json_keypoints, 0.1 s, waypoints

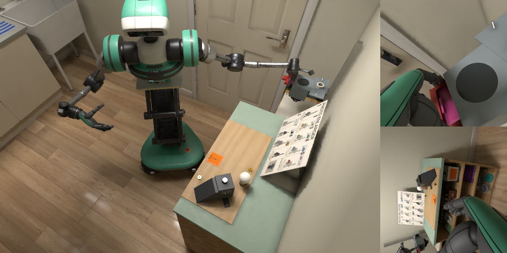R 346 -249 1103, -22 96 16, 71 27 -65, 96, tips 15 -12 123, 21 106 124, 4 106 125, -13 107 122, -28 104 102. L -6 850 926, -3 -2 -100, 84 -55 -2, 95, tips 14 7 124, 23 -104 125, 6 -102 125, -10 -43 56, -22 -42 51. Base. Camera 1150 178 2064, -59 0 -81, 5 100 -4
{"right": {"points": [372.6, -365.0, 1083.9, 305.4, -265.0, 1141.0, 387.5, -233.9, 1065.2], "thumb": [14.9, -12.1, 123.0], "index": [21.1, 105.7, 124.2], "middle": [3.9, 106.3, 125.3], "ring": [-12.5, 106.7, 121.6], "little": [-28.2, 104.4, 102.2]}, "left": {"points": [-2.7, 852.5, 1045.5, 41.6, 819.0, 924.6, -54.5, 881.9, 926.5], "thumb": [14.5, 6.9, 124.1], "index": [23.2, -103.9, 124.9], "middle": [6.3, -101.9, 125.0], "ring": [-10.0, -43.3, 55.7], "little": [-21.9, -41.6, 50.6]}, "base": [0.0, 0.0, 0.000]}

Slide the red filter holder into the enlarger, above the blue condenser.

{"right": {"points": [371.7, -365.6, 1084.1, 305.4, -264.9, 1141.0, 387.8, -234.6, 1065.1], "thumb": [14.9, -12.0, 123.1], "index": [21.1, 105.6, 124.3]}, "left": {"points": [-2.2, 849.6, 1065.5, 42.6, 815.6, 944.8, -54.4, 877.9, 946.3], "thumb": [14.4, 11.4, 123.2], "index": [23.2, -105.9, 123.9], "middle": [6.3, -106.4, 125.1], "ring": [-10.0, -41.3, 59.7], "little": [-21.9, -40.6, 53.6]}, "base": [0.8, -0.1, 0.000]}
